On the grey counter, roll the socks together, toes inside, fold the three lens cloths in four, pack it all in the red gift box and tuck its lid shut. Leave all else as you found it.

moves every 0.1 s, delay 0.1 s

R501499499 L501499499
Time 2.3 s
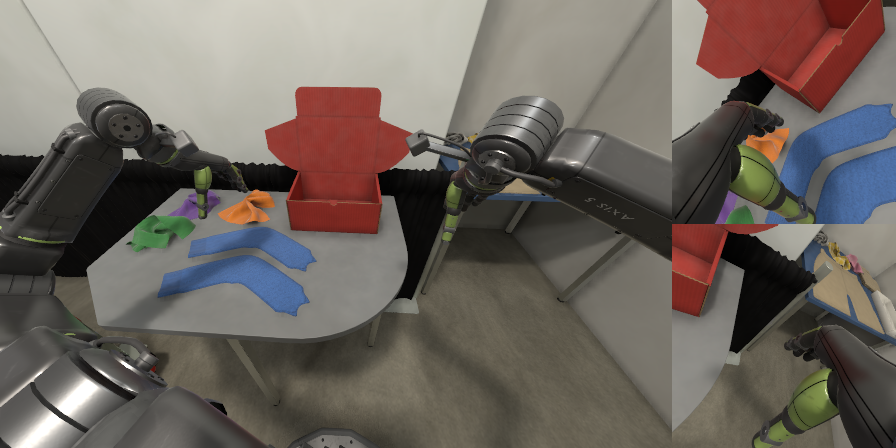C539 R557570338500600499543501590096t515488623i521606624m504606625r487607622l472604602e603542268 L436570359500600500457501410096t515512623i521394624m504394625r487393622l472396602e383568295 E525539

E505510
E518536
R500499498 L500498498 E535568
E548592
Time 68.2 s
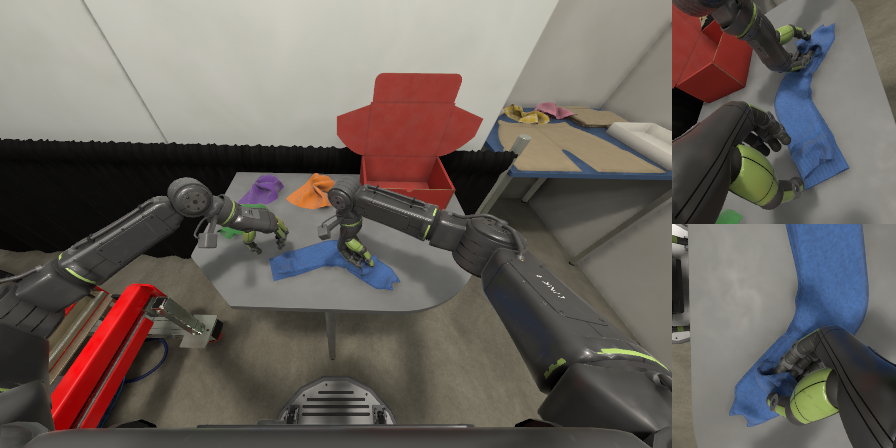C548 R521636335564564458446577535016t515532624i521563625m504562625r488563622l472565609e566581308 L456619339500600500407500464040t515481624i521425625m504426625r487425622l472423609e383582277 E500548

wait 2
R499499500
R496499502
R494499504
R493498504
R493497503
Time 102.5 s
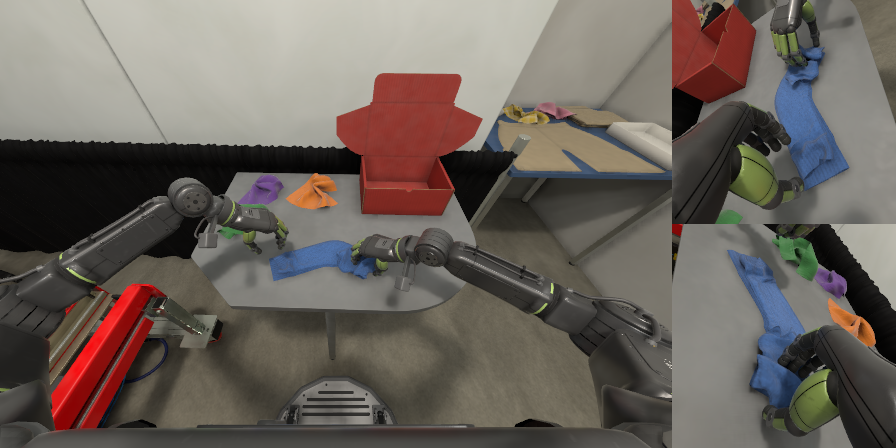C548 R522640335487599508418485555048t515515624i521578625m504578626r488579622l472581610e609594275 L456620339500600500407500464040t515481624i521425625m504426625r487425622l472423609e383582277 E500548

hold
R500500499501500501500t500502500i500499500m500499500r500494500l500493500
R499500500t501510499i500495499m500497499
R500501500501500502500t502520497i500490499m500494499
R499500500502500503500t503533491i499483497m500490498r500497499l500497500
R500499500502500503500t503529491i499483497m500490498r500496500l500496500
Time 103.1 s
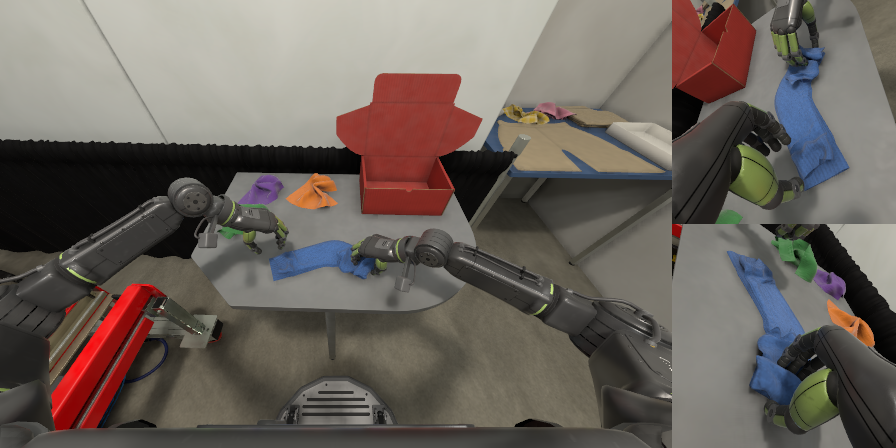C548 R521641336486599509418483554036t515523623i521574625m504575625r488573622l472575610e609594274 L456620339500600500407500464040t515481624i521425625m504426625r487425622l472423609e383582277 E500548

R500499500502500503500t499489503i500502501m500500501r500499500l501500500
R500500500502500502500t498483506i501506502m500503501r500494500l500494500
R499501499502500502500t498490504i501502501m500501501r500493500l500494500
R499500500502500503500t500507499i500495500m500497500r500494500
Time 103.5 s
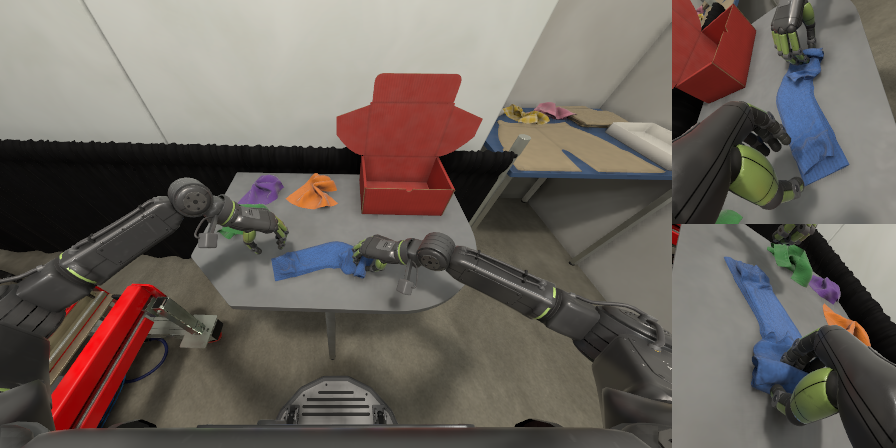C548 R521641336482598512419478554022t516532623i521568625m504570625r488570622l472572610e609595273 L456620339500600500407500464040t515481624i521425625m504426625r487425622l472423609e383582277 E500548

Rt501517495i500490498m500494499
R499500500501500502500t502521493i499488497m500493499r500499500
R499500499502500503500i499490497m500494499r500498500l500498500
R499500499502500503500t502519492i499487496m501493498r500497500l500497500
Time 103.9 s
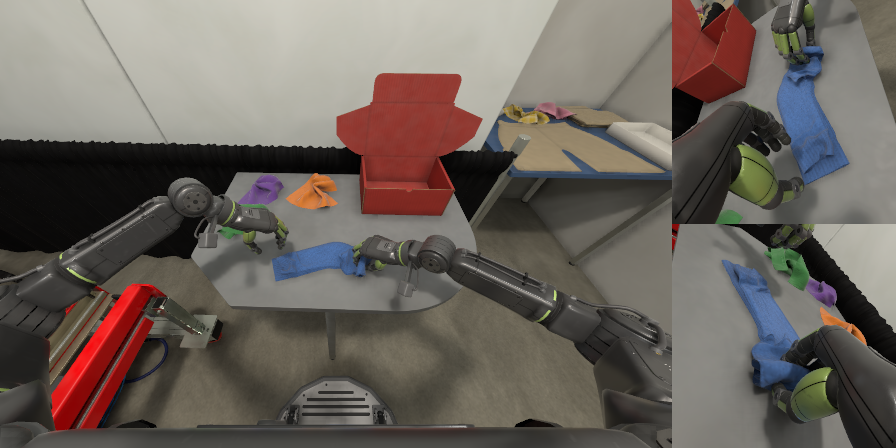C548 R520641336479597514419474553006t516543620i521562624m504566624r488564622l472566610e610595272 L456620339500600500407500464040t515481624i521425625m504426625r487425622l472423609e383582277 E500548

R500500499502500502500t502516493r500497500l500497500
R499501500502500502500t503522488i500483494m500492497r500497500l500497500
R499501500501500503500t503521489r500497500l501497500
R499500500501500503500t504525486i499480493m500491497
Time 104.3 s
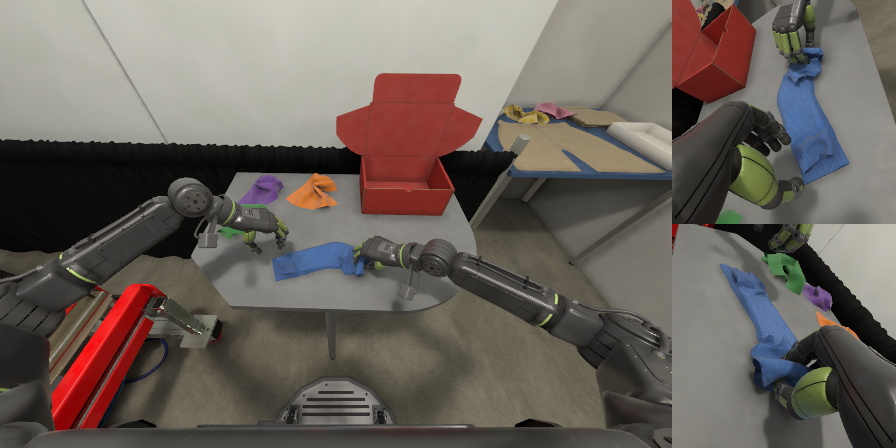C548 R520641337474595518421469552002t516546620i521562624m504563624r488561622l472563610e610596270 L456620339500600500407500464040t515481624i521425625m504426625r487425622l472423609e383582277 E500548

R500500500502500502500t504526485i499479492m501491497r500498500
R499500500502500502500i499478491m501490496r500498500l500498500
R499501500502500503500t504527484i499477491m501489496r500497500
Rl500498500
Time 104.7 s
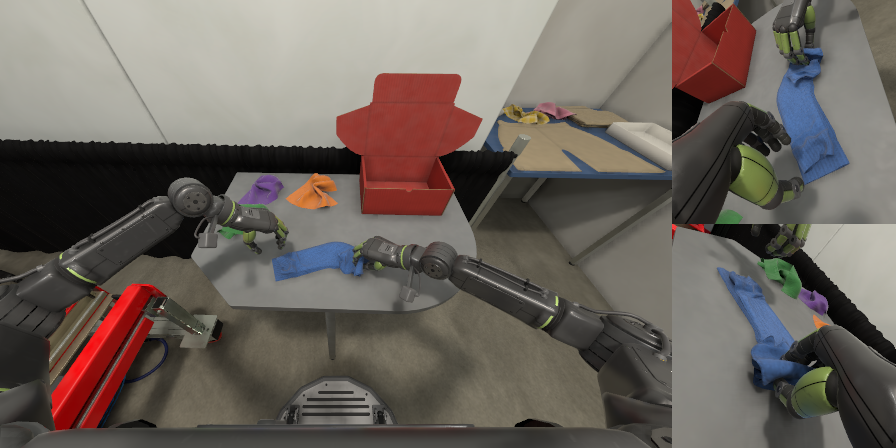C548 R519641337471594519422465552000t517547620i522562625m504562624r488559622l473561610e611596270 L456620339500600500407500464040t515481624i521425625m504426625r487425622l472423609e383582277 E500548

R499500500501500502500
R499500500501500502500t505527483i502476490r500498499l500499500
Rm500489496l500499500
hold
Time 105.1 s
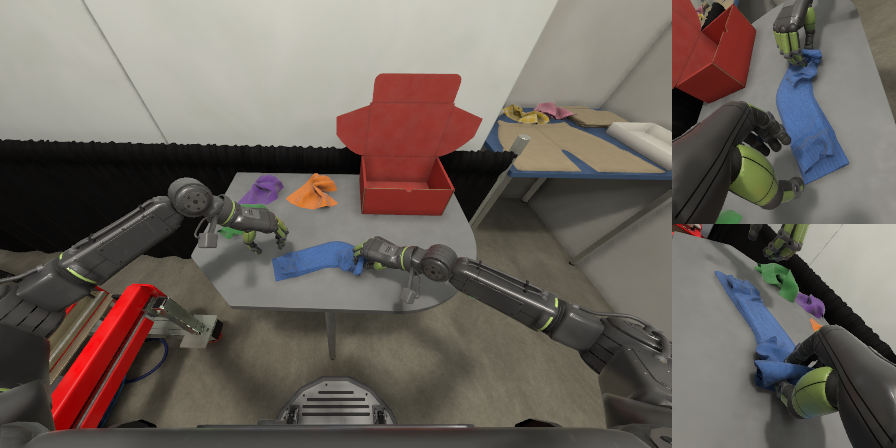C548 R519642337468592521423462551000t514547620i517562625m504561624r488557622l473559610e611596269 L456620339500600500407500464040t515481624i521425625m504426625r487425622l472423609e383582277 E500548

hold
Rt506528483
Rr500498500l500499500
Ri503475490
hold
Rt505528483m501489495
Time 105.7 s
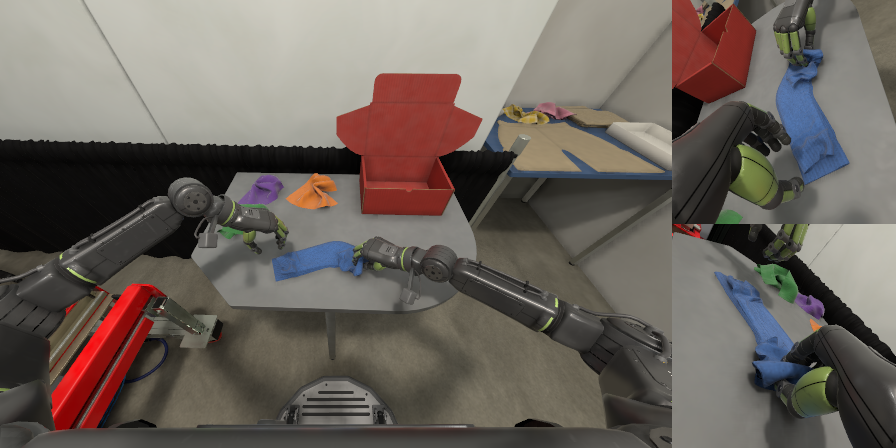C548 R519642337468592521423461551000t516548620i525560625m503560625r487556622l472557610e611596269 L456620339500600500407500464040t515481624i521425625m504426625r487425622l472423609e383582277 E500548

R500500499500500500500t505527484i491481492m501488495r500498500l500499500
Ri490484493
Rt506526484i491482492
Ri496478490m502486494r500498499l500498500
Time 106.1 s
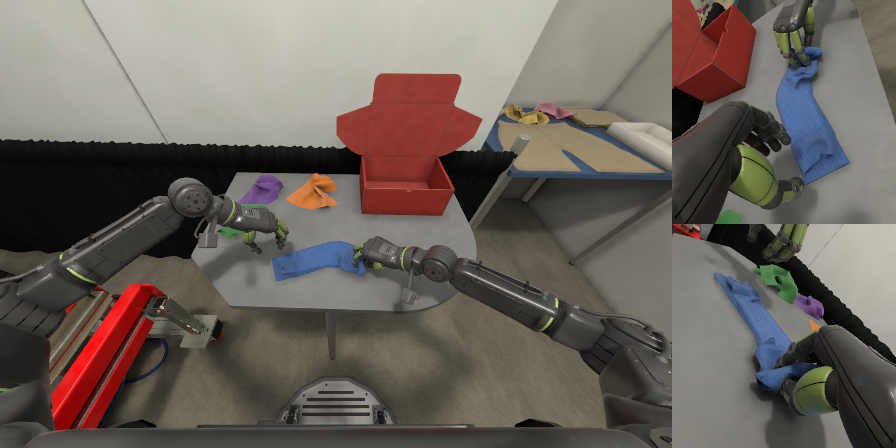C548 R519641337467592521423461551000t512551619i524558625m502561626r487555622l472556610e611596269 L456620339500600500407500464040t515481624i521425625m504426625r487425622l472423609e383582277 E500548

Rt509526484i497477490r500497499
hold
Rt511526484
Ri500476489m503484493
R499498500498500497500
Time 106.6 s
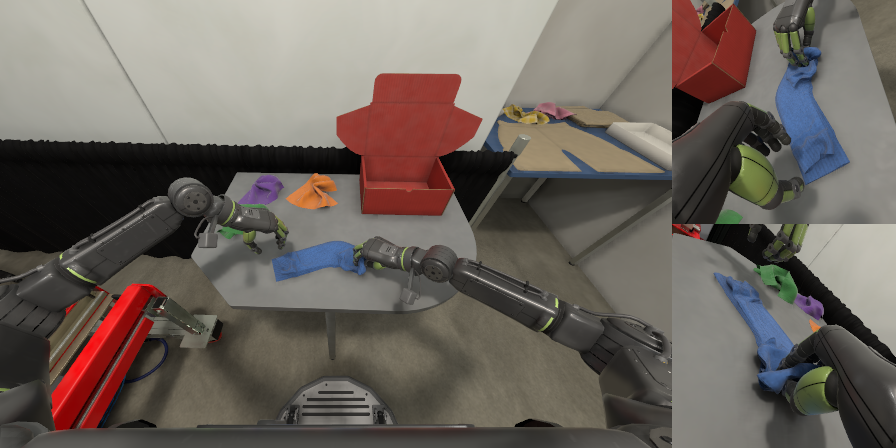C548 R519641337467592522423461551000t509551619i520559626m502563627r487555622l472555610e611596269 L456620339500600500407500464040t515481624i521425625m504426625r487425622l472423609e383582277 E500548

R498495501496500494500
R496491502494500491500
R495488503493500488500
R494488503493500487500
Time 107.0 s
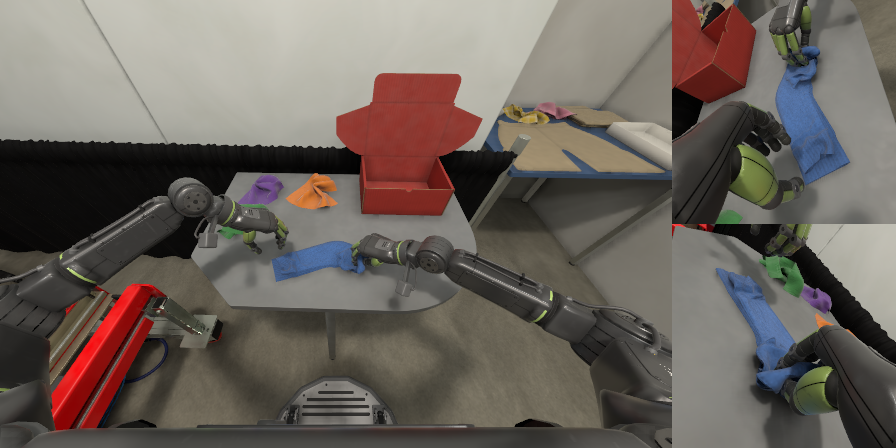C548 R518639338477596515420472553000t510551619i522558626m504563627r487554622l472555610e609596272 L456620339500600500407500464040t515481624i521425625m504426625r487425622l472423609e383582277 E500548

R494490503493500488500
R494491503492500488500
R495491503492500488500
R495491502492500488500
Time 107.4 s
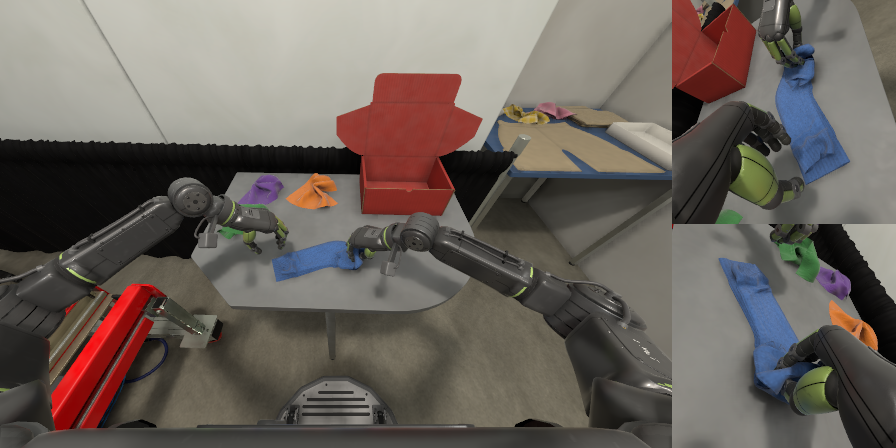C548 R516636339495600503417494555000t510551619i522558626m504563627r487554622l472555610e603594282 L456620339500600500407500464040t515481624i521425625m504426625r487425622l472423609e383582277 E500548

R495492502492500488500
R494493503492500487500
R494494503493500487500
R494495503493500488500
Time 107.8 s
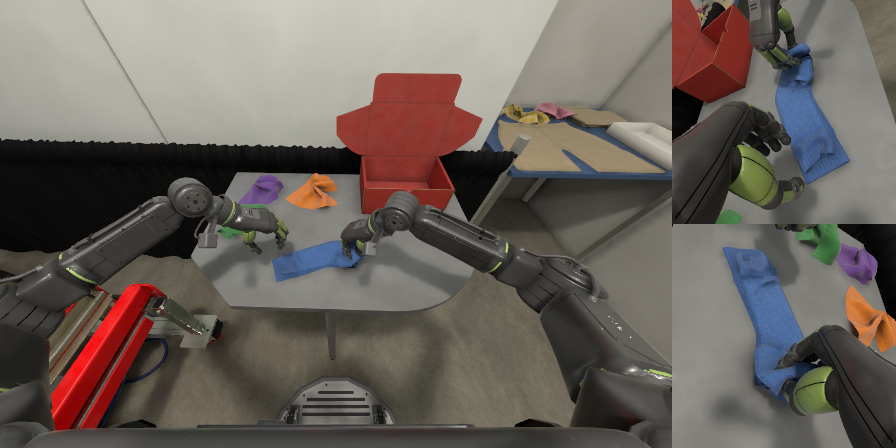C548 R514633340516598490418519554000t510551619i522558625m504563627r487554622l472555610e591589295 L456620339500600500407500464040t515481624i521425625m504426625r487425622l472423609e383582277 E500548

R495496502492500488500
R494497503492500488500
R494498503492500488500
R494500503492499488500
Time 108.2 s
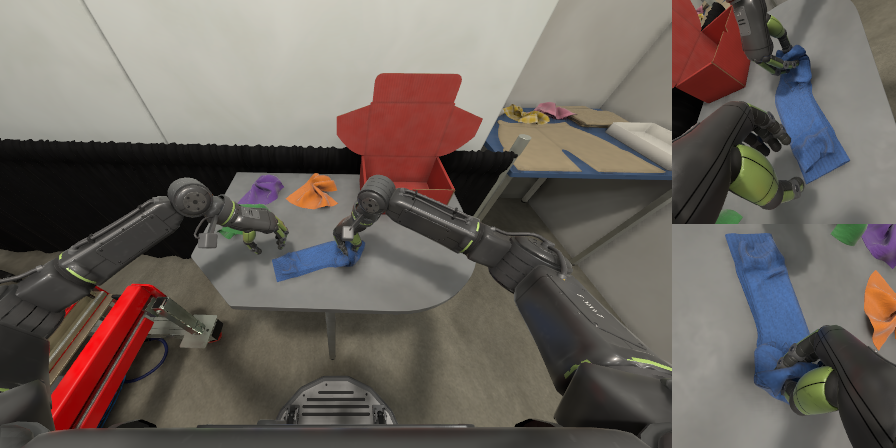C548 R512632341531593480422537551000t510551619i522558625m504563627r487554622l472555610e583586301 L456620339500600500407500464040t515481624i521425625m504426625r487425622l472423609e383582277 E500548

R494500504493499488500
R493500504493500488500
R493501503493500488500
R492502504493500488500
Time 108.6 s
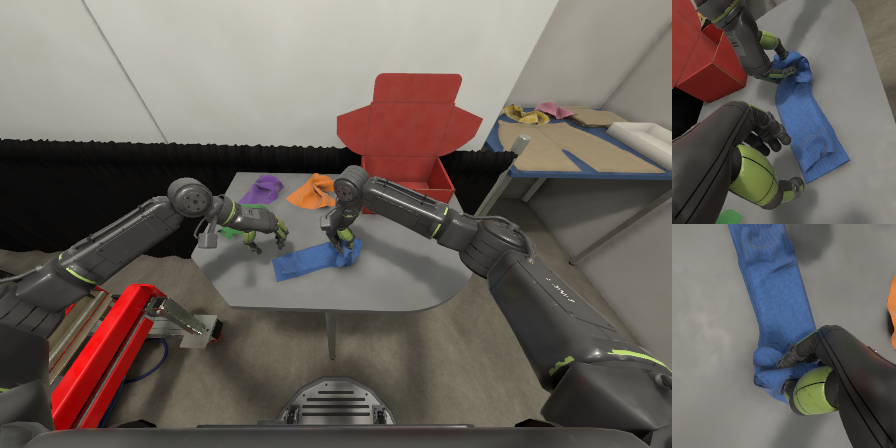C548 R510632343547583469431556545000t510551619i522558625m504563627r487554622l472555610e570582307 L456620339500600500407500464040t515481624i521425625m504426625r487425622l472423609e383582277 E500548

R493502504493500488500
R494502503494500491500
R497501501496500494500
R499500500
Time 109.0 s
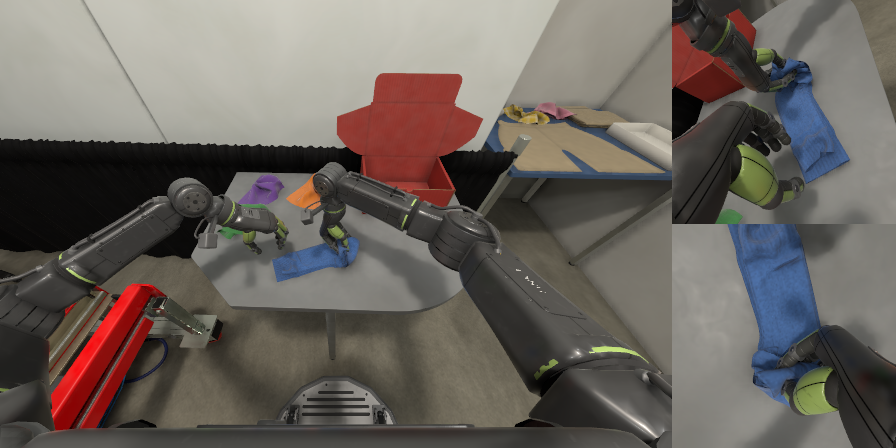C548 R508633344559571461440570539000t510551619i522558625m504563627r487554622l472555610e555578310 L456620339500600500407500464040t515481624i521425625m504426625r487425622l472423609e383582277 E500548

R501499499500500499500
hold
hold
R498499500500499500500
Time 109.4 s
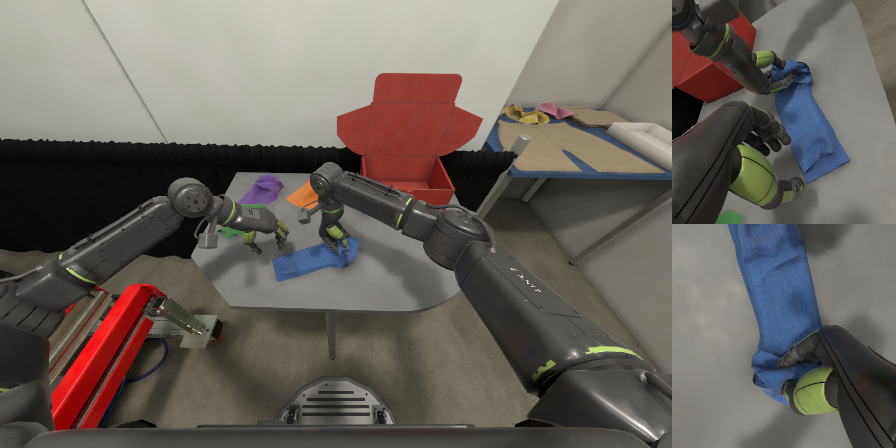C548 R508633345560570461442572538000t510551619i522558625m504563627r487554622l472555610e553578310 L456620339500600500407500464040t515481624i521425625m504426625r487425622l472423609e383582277 E500548

R496499502500497500500
R493499503500496500500
R492500503500496500500
R492501503500495500500
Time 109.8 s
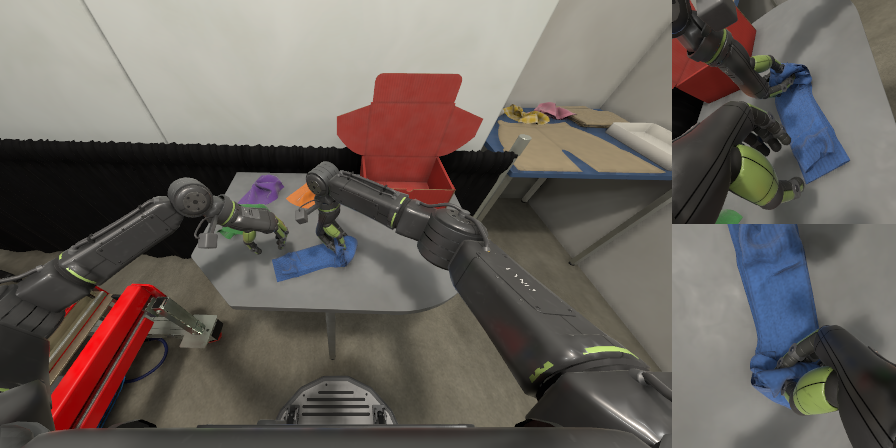C548 R505633346562569463440572536000t510551619i522558625m504563627r487554622l472555610e550577310 L456620339500600500407500464040t515481624i521425625m504426625r487425622l472423609e383582277 E500548

R493501502501495500500e488493501
R493503502501495501500e490492501
R494504502501496501500e491495500
R495505501500497501500
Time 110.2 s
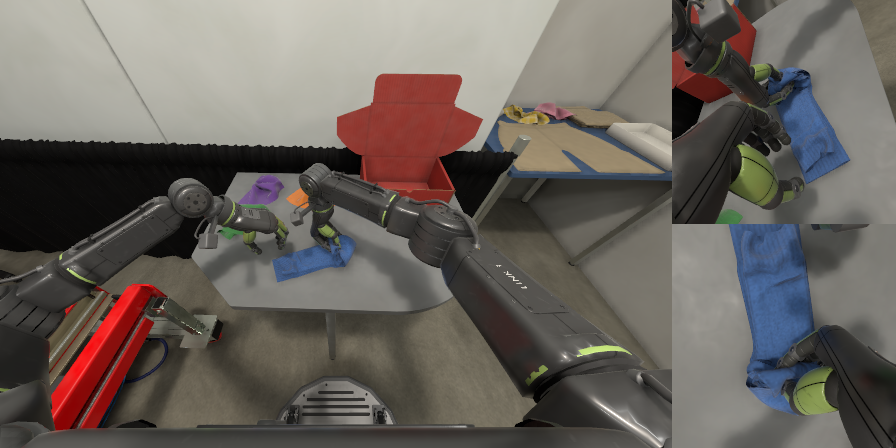C548 R502635348564570468437571531000t510551619i522558625m504562627r487554622l472555610e544575311 L456620339500600500407500464040t515481624i521425625m504426625r487425622l472423609e383582277 E500548

R497503500500498501500
hold
R501499499501499501500
R501499499
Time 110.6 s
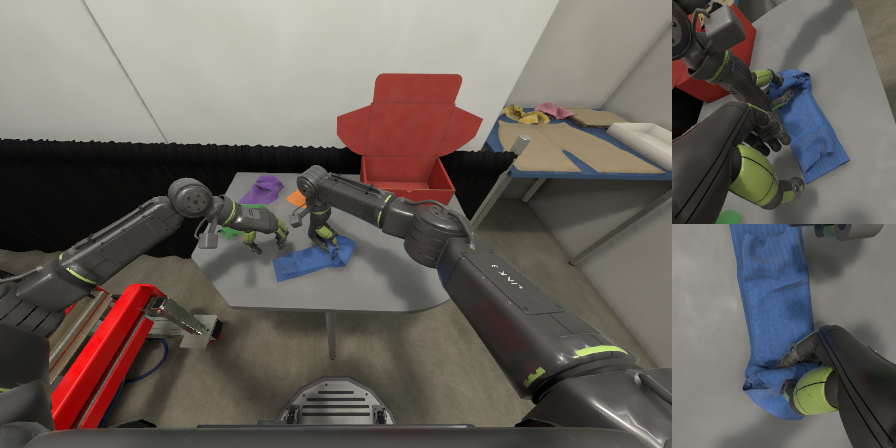C548 R500636348564571470436571530000t510551619i522558625m504562627r487554622l472555610e543575310 L456620339500600500407500464040t515481624i521425625m504426625r487425622l472423609e383582277 E500548

R501499499500500500500
hold
hold
hold
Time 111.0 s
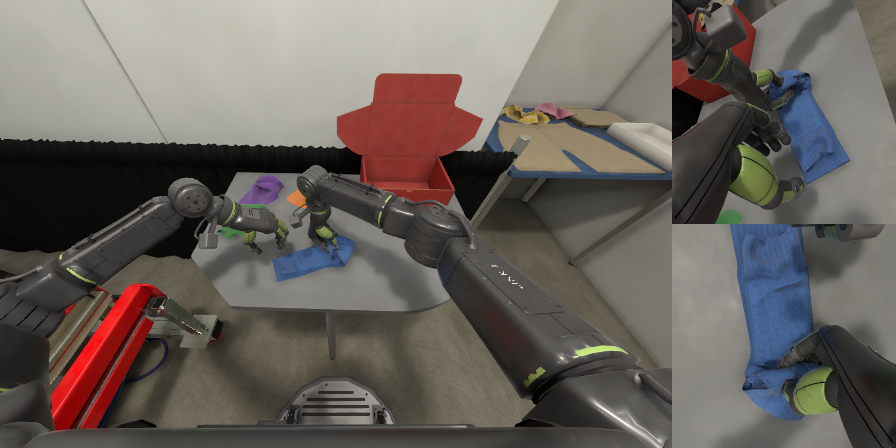C548 R500636348564571470436571530000t510551619i522558625m504562627r487554622l472555610e543575310 L456620339500600500407500464040t515481624i521425625m504426625r487425622l472423609e383582277 E500548

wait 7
R504497498500502501500
R508494496501504501500e513496503
R512491494501505502500
R513490493502505503500
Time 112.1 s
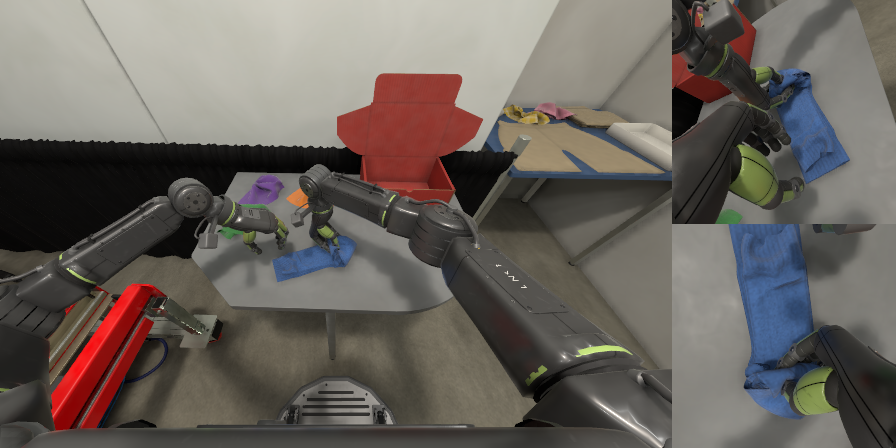C548 R502635348563571469436570532000t510551619i522558625m504562627r487554622l472555610e546574311 L456620339500600500407500464040t515481624i521425625m504426625r487425622l472423609e384582277 E500548

R513491493502505504500
R513493493502504505500
R512495493503503507500
R511497494505503508500
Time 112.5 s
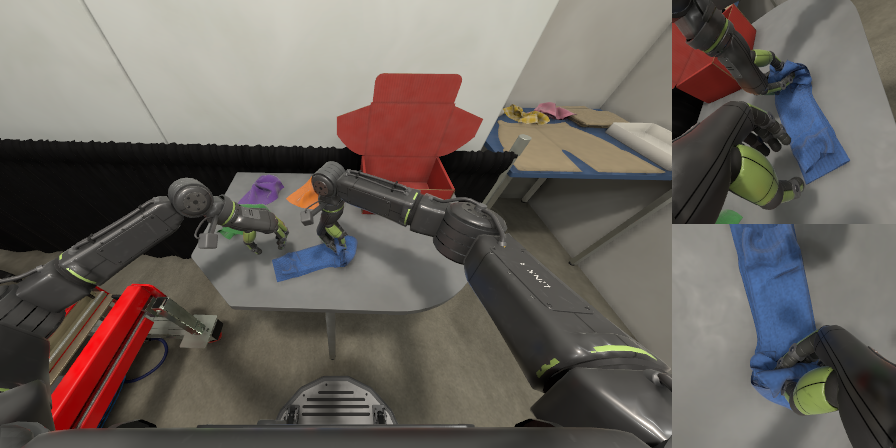C548 R507632345556576467435565539000t510551619i522558625m504563627r487554622l472555610e558574311 L456620339500600500407500464040t515481624i521425625m504426625r487425622l472423609e383582277 E500548

R510498494506502510500
R510499494507501512500
R511499494509501514500
R511499494509501515500
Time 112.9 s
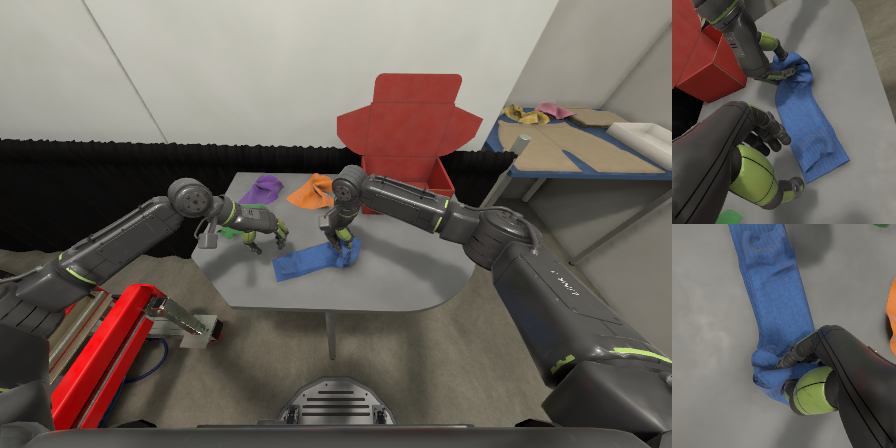C548 R511632342541587474426549547000t510551619i522558625m504563627r487554622l472555610e577579306 L456620339500600500407500464040t515481624i521425625m504426625r487425622l472423609e383582277 E500548

R510499494509501515500
R510499494509501515500e536508480
R510499493509501515500e534507479
R510500493509500514500
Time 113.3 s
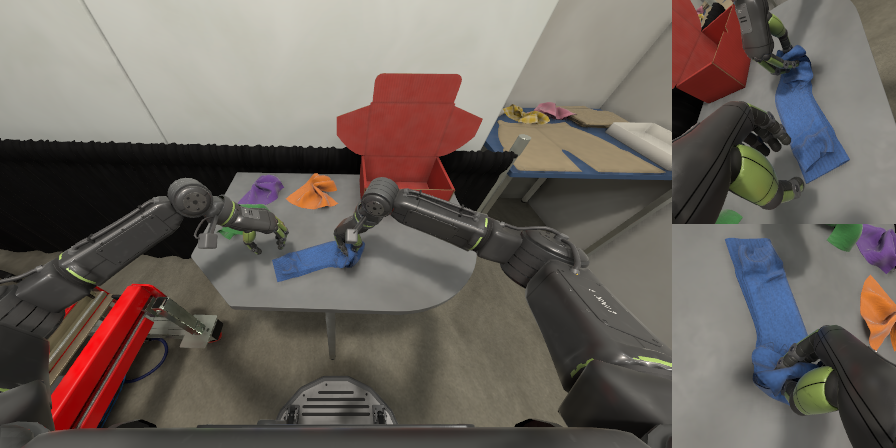C548 R514632341520597487419524553000t510551619i522558625m504563627r487554622l472555610e592582298 L456620339500600500407500464040t515481624i521425625m504426625r487425622l472423609e383582277 E500548

R509502494508500513500
R509503494508500513500
R509504494508500513500
R509505494508500513500
